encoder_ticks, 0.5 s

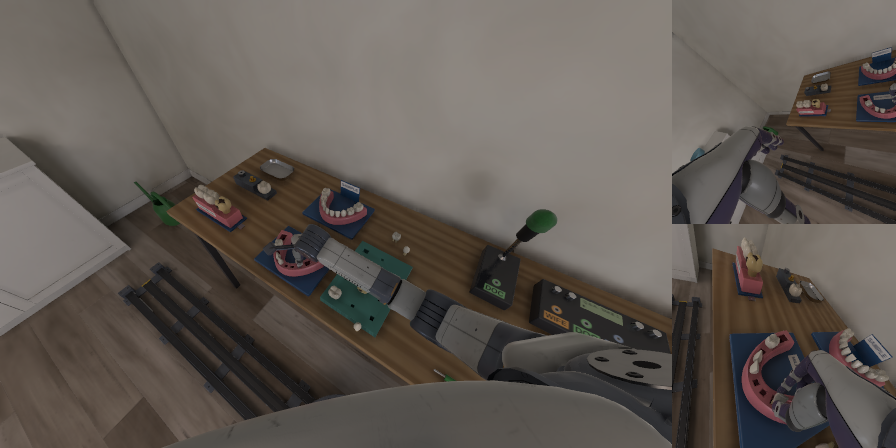R joints 29 8 -49 85 10 -71 50, 549 27 80, -10 16 -98, 99 6 -9, 1, tips 15 34 124, 16 57 126, 7 44 65, -10 41 57, -21 40 52. L joints -26 76 69 123 88 -98 20, 372 457 498, 0 0 -100, -100 0 0, 96, tips 15 12 123, 21 -106 124, 4 -106 125, -13 -107 122, -28 -104 102. Torso joints 796. Base. Head -11 50. Camera 126 -15 744, 64 -12 -76, -19 -98 0
2380,2138,1487,3019,2159,1244,2613,1,15,34,124,16,57,126,7,44,65,-10,41,57,-21,40,52,1747,2913,2834,3442,3044,938,2270,96,15,12,123,21,-106,124,4,-106,125,-13,-107,122,-28,-104,102,796,0,0,2048,1922,2613

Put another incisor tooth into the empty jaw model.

2377,2028,1477,3001,1941,1091,2899,0,16,49,119,19,39,119,7,45,63,-11,42,57,-21,41,51,1747,2912,2834,3444,3042,940,2271,96,15,12,123,21,-106,124,4,-106,125,-13,-107,122,-28,-104,102,797,0,0,2048,1923,2613
